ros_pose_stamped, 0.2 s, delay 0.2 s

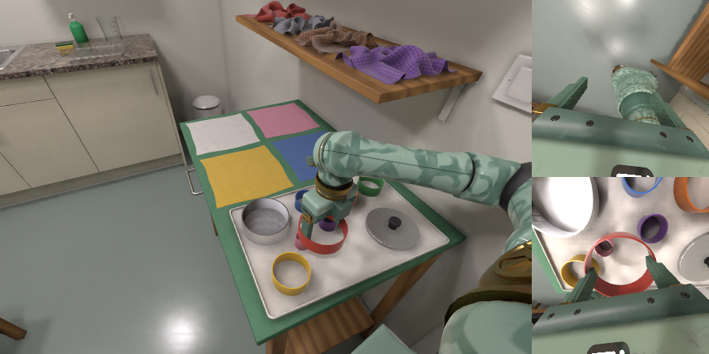R 358 -345 908, -1 0 -100, -1 -100 0, 86. L 320 218 914, 1 -1 -100, 0 -100 1, 110. Base. Head -33 42. Camera 137 -46 1378, 62 -40 -67, -54 -84 0
right_pose: {position: {x: 0.3582, y: -0.3445, z: 0.9084}, orientation: {x: -1.000, y: 0.004, z: 0.004, w: 0.001}}
right_gripper: {position: 0.0860}
left_pose: {position: {x: 0.3204, y: 0.2176, z: 0.9137}, orientation: {x: 1.000, y: -0.001, z: 0.003, w: 0.004}}
left_gripper: {position: 0.1100}
base: {forward: 0.0000, left: 0.0000, turn_left: 0.000}
head: {pan: -0.575, tilt: 0.734}

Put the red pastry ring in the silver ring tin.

right_pose: {position: {x: 0.4281, y: -0.3039, z: 0.9085}, orientation: {x: -1.000, y: 0.004, z: 0.003, w: 0.000}}
right_gripper: {position: 0.0917}
left_pose: {position: {x: 0.3205, y: 0.2177, z: 0.9137}, orientation: {x: 1.000, y: -0.001, z: 0.003, w: 0.005}}
base: {forward: -0.0001, left: -0.0002, turn_left: 0.000}
